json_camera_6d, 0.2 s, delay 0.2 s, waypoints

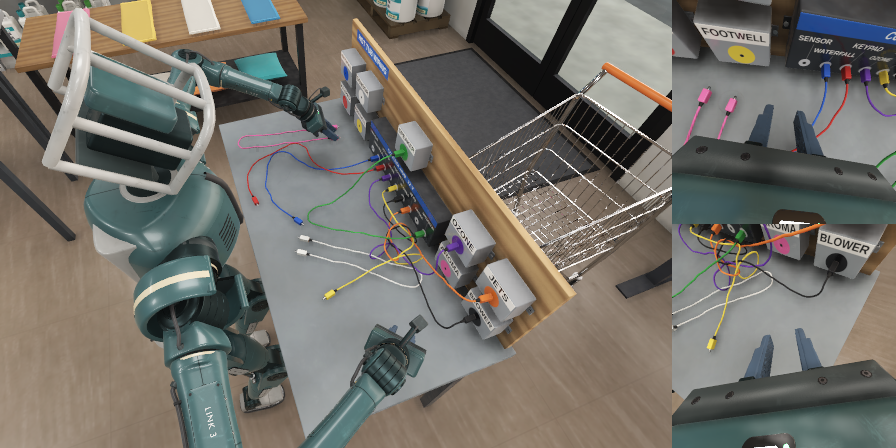R 149 250 835, 32 -2 95, 87 41 -29, 32. L -9 -308 1268, 62 34 70, 20 80 -56, 30. Base. Camera 1824, 1 -58 -82
{"right": {"position": [0.149, 0.250, 0.835], "rotation": [0.382, -0.913, -0.145, 0.867, 0.408, -0.286], "gripper": 0.032}, "left": {"position": [-0.009, -0.308, 1.268], "rotation": [0.755, -0.490, -0.435, 0.199, 0.804, -0.561], "gripper": 0.030}, "base": [0.000, 0.000, 0.000]}

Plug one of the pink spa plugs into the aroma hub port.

{"right": {"position": [0.149, 0.250, 0.835], "rotation": [0.387, -0.910, -0.146, 0.863, 0.413, -0.290], "gripper": 0.032}, "left": {"position": [-0.056, -0.357, 1.358], "rotation": [0.760, -0.455, -0.464, 0.139, 0.811, -0.568], "gripper": 0.030}, "base": [0.000, 0.000, 0.000]}
